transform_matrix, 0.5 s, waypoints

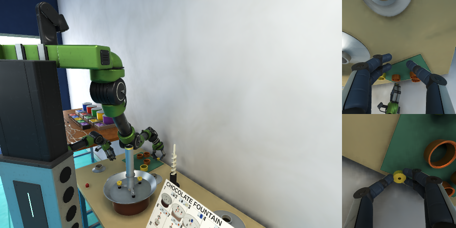R 646 -296 46, 14 0 -99, 0 100 0, 19, tips 0 -19 145, 12 16 146, -12 17 146. L 524 27 81, 18 -41 -89, 94 34 3, 30, tips 0 24 145, 12 -23 147, -12 -23 146. Base. Camera -674 -650 810, 94 18 -28, 20 -98 2
right matrix: -0.990 -0.001 0.140 0.646 -0.001 1.000 0.003 -0.296 -0.140 0.003 -0.990 0.046; gripper: 0.019; thumb: 0.000 -0.019 0.145; index: 0.012 0.016 0.146; middle: -0.012 0.017 0.146
left matrix: -0.289 0.941 0.175 0.524 0.847 0.336 -0.411 0.027 -0.446 0.030 -0.895 0.081; gripper: 0.030; thumb: 0.000 0.024 0.145; index: 0.012 -0.023 0.147; middle: -0.012 -0.023 0.146
base: 0.000 0.000 0.000

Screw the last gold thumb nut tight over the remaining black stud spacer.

right matrix: -0.990 -0.002 0.143 0.646 -0.001 1.000 0.003 -0.296 -0.143 0.003 -0.990 0.065; gripper: 0.004; thumb: 0.000 -0.011 0.142; index: 0.012 0.009 0.144; middle: -0.012 0.009 0.143
left matrix: -0.289 0.942 0.173 0.524 0.848 0.335 -0.411 0.027 -0.445 0.028 -0.895 0.099; middle: -0.012 -0.022 0.146
